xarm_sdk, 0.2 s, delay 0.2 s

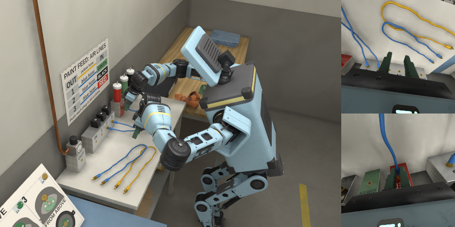R 632 21 62, 33 5 -94, 0 100 5, 12. L 468 297 131, 30 1 -95, 1 100 1, 34. Base. Camera 75 1374 1059, 18 -80 -57, -96 -27 8
right.set_servo_cartesian([631.7, 20.6, 62.5, 177.0, 19.4, 179.2])
right.set_gripper_position(91)
left.set_servo_cartesian([468.4, 297.2, 130.5, 179.1, 17.7, 179.1])
left.set_gripper_position(264)
base.move(0.0, 0.0, 0.0)

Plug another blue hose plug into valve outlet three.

right.set_servo_cartesian([629.8, 20.6, 61.5, 177.0, 18.9, 179.3])
right.set_gripper_position(230)
left.set_servo_cartesian([467.7, 297.1, 130.9, 179.1, 17.7, 179.1])
base.move(-0.5, -0.1, 0.0)
